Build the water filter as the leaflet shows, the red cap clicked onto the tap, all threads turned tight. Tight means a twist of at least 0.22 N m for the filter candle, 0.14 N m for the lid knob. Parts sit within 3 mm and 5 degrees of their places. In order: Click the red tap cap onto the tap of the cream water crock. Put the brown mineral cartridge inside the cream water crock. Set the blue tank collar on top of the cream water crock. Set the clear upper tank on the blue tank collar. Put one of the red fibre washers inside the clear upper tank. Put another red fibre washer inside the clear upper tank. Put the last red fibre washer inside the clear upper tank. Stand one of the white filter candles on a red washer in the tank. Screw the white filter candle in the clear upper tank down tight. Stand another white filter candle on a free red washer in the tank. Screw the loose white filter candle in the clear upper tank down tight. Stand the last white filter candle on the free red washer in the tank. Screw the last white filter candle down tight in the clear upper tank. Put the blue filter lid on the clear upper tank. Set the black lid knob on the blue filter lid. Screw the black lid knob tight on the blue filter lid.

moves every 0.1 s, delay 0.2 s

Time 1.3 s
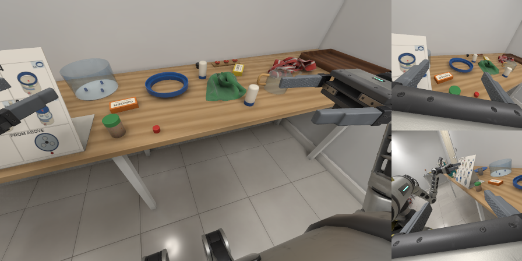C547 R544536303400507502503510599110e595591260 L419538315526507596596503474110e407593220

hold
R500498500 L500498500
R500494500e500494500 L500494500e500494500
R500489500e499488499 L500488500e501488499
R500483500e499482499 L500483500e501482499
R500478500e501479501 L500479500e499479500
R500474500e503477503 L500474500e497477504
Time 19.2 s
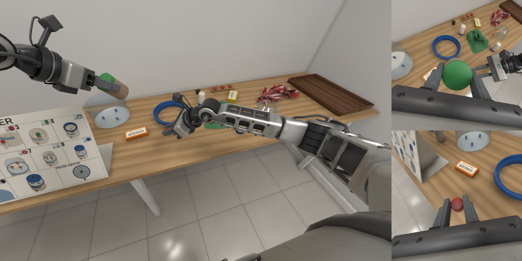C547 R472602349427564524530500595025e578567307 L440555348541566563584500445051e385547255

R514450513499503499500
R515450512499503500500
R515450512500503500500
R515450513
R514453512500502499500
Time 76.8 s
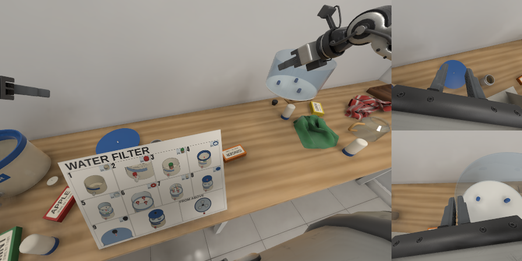C547 R576556377470568567589495545005e622531275 L395555337517566574597500477036e375545233

L500499498 B443496566
R500498499 B446496563
B452497555
B463499543
L501501502 B477499527
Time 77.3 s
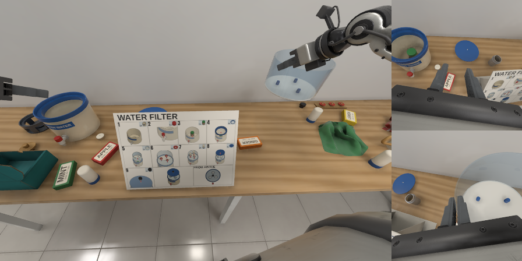C547 R576555378470568567589495545005e622532277 L395555337517565574597500477036e374545235

R502500501 B492500511
L502501504 B501500505
B504500511
L499501500 B505500521
L498500498 B505500530
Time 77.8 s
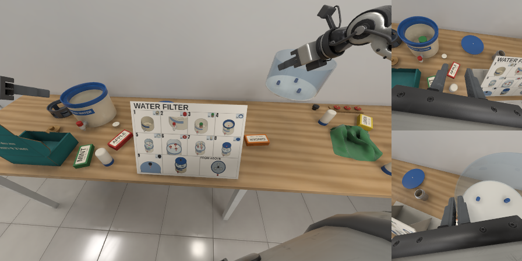C547 R576555377470568567589495545005e622531276 L395555337517565574597500477036e375545230

B506500537
R499499500 L499500499 B507500545
B508501552
R499498500 B509501558
R499498500 L499500499 B510501563
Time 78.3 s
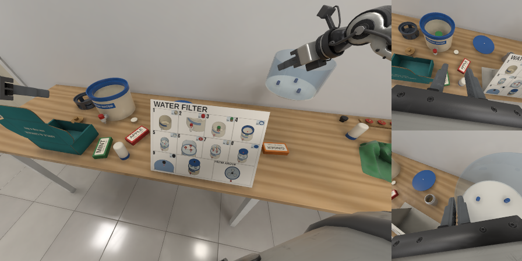C547 R576555378470568567589495545005e623531273 L395555337517565574597501477036e375545232

B511501568
B512501573
B513501576
B513501579
L499500500 B514501580
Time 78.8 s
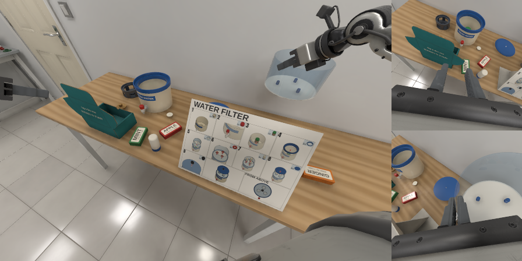C547 R576555378470568567589495545005e624532272 L395555337517565574597500477036e375545233

L499500499 B514501581
B514501582
B513501581
R500498499 B513501579
B513501576
